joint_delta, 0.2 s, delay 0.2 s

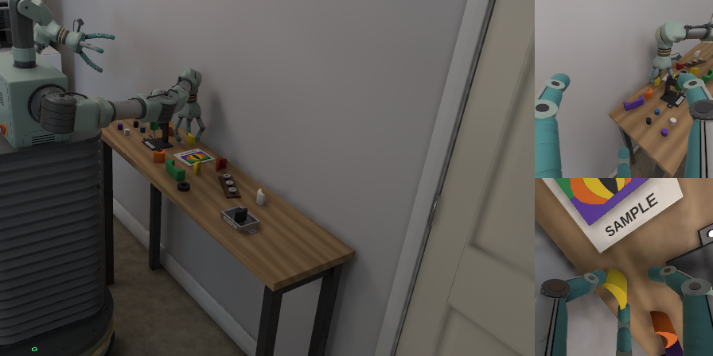R joints 81 -4 -74 43 107 -114 -39, 632 18 38, 5 0 -100, -51 86 -2, 58, tips 0 -34 147, 37 21 147, -30 17 147. L joints 16 53 37 113 -110 98 -119, 457 408 278, 74 -62 -28, -52 -78 36, 142, tips 0 82 147, 71 -41 147, -71 -41 147. Torso joints 282. Base. Camera -507 -1774 971, 59 67 -46, 78 -61 11

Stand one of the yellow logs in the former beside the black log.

R533515510529552443533485t500504499i500500500m505494498 B500500500
